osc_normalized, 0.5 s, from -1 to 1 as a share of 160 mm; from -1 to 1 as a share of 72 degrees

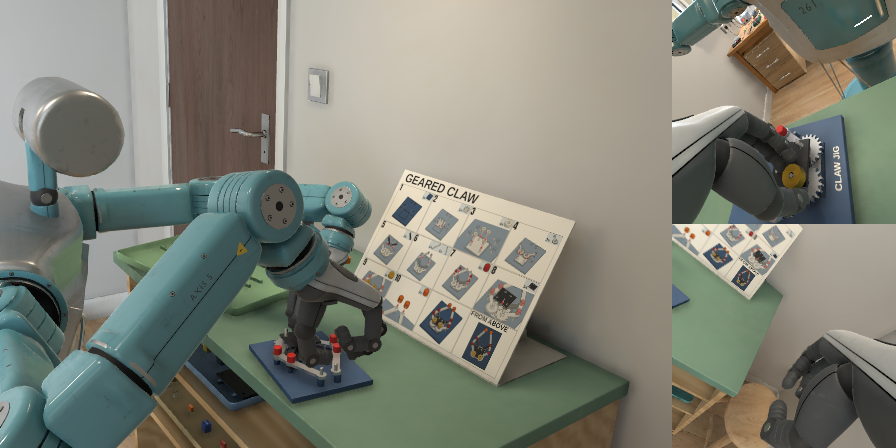R 490 -393 207, 0 0 -100, 99 15 0, 8, tips 18 30 107, 18 63 108, 6 43 74. L 570 11 56, 0 0 -100, 72 69 0, 30, tips 15 -24 124, 24 -70 126, 7 -69 125. Base. Camera 272 -1008 574, 30 90 -30, 95 -30 5

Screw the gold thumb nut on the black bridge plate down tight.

[0.000, 0.000, 0.000, 0.000, 0.000, 0.000, 0.84, 0.000, 0.000, 0.000, 0.000, 0.000, 0.000, 0.000, 0.000, 0.000, -0.002, -0.002, 0.003, 0.000, 0.001, 0.762, 0.38, 0.000, 0.000, 0.000, 0.000, 0.000, 0.000, 0.000, 0.000, 0.000, 0.000, 0.000, 0.000]
